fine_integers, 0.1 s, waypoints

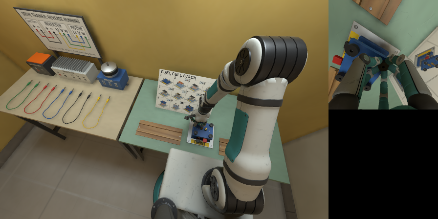R 444 83 88, 0 0 -100, 93 -36 0, 19, tips 0 -17 145, 18 -3 146, 12 12 145, -8 15 145, -17 -3 145. Base. Camera 8 204 909, 50 13 -86, 25 -97 0
44420,8302,8756,-25880,-17747,3,1876,0,-1743,14523,1789,-291,14552,1239,1225,14466,-834,1514,14527,-1678,-310,14463,0,0,0

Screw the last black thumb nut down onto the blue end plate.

44420,8302,8756,-27404,-15295,18,474,0,233,13304,-920,768,12525,-1163,-474,12465,434,-1221,12438,1209,-597,12567,37,38,6
